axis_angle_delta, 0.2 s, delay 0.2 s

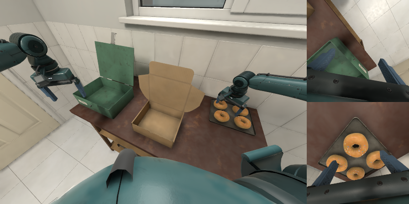R 408 -534 104, 6 -21 -98, 95 32 -1, 107. L 529 274 249, 0 0 -100, 0 100 0, 110. Base. Head -13 45. Camera 109 -18 555, 69 -16 -71, -22 -97 0

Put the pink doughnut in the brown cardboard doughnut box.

right position: -0.7 -0.5 -1.5; rotation: 0.36 0.09 -0.93 2.9
left position: 0.0 0.0 0.0
base: 0.0 0.0 0.0
